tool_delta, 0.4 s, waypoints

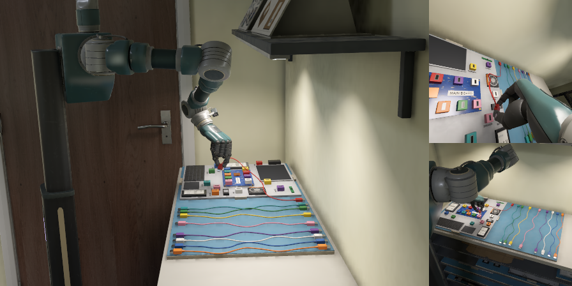R 9 483 1759, -2 99 -10, 82 -4 -57, 4, tips 15 34 124, 16 60 126, 6 45 64, -10 43 56, -22 42 51. Camera 593, -1 23 97, 100 3 0

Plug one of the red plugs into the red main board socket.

R543503495499523473496t501508498i501491498m500500500r500500500l501499500
